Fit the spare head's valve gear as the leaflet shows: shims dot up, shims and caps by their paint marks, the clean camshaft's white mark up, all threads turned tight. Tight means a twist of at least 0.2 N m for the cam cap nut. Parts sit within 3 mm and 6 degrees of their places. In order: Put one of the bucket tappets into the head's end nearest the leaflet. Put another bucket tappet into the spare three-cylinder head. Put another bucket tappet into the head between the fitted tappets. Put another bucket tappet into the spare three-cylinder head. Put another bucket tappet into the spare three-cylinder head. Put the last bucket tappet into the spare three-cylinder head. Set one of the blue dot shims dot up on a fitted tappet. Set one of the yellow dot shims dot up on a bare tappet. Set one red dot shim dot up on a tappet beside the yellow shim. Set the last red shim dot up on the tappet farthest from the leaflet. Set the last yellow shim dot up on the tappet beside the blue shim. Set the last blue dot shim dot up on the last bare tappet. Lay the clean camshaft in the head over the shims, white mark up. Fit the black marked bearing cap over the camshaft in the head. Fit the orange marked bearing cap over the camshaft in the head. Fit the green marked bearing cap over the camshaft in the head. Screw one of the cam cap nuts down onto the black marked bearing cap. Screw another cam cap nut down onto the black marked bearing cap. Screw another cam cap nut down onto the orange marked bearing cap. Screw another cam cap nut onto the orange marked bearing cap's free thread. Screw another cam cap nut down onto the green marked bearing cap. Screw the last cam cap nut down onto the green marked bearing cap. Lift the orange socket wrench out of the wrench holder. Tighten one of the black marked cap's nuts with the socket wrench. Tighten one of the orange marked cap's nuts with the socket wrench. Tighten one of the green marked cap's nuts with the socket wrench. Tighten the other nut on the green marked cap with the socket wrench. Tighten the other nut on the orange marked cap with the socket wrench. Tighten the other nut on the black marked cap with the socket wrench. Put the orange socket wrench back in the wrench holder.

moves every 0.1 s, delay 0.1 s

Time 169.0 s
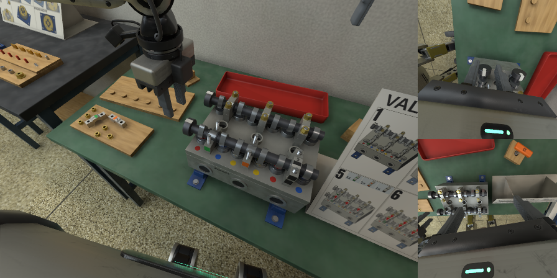C554 R568532326500600500597500475110e601491263 L477575328500600500551500586028e407510312 E514553

L451513524500501500500
L451513525500502501500e475512481
L452513525e479509482
L452513524500501500500e482509483
L452515524500501500500
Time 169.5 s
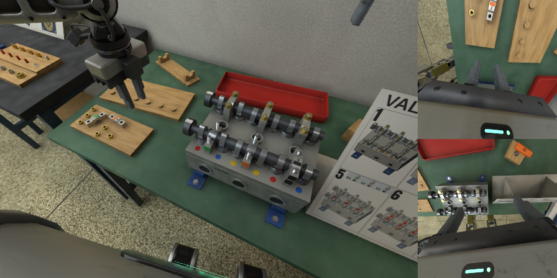C554 R568532326500600500597500475110e601491263 L450582341500600500553500585028e391518301 E514553

L452518524500502500500
L455523523
L459528521
L469530516501502501500
L482528509
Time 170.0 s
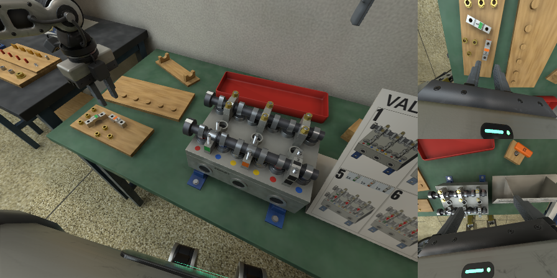C554 R568532326500600500597500475110e601491263 L426594354500600499555500584028e386524296 E514553

L493520504
L498509502
hold
hold
L500510500
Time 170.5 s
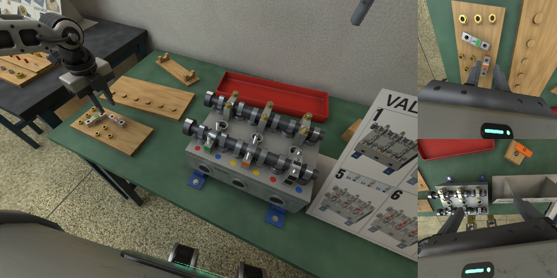C554 R568532326500600500597500475110e601491263 L420602357500600500556500583028e386526297 E514553

L500519499
L500520499e503502503
L500516500500500499500e503502504
L500512500e503503504
L500511500e502501502
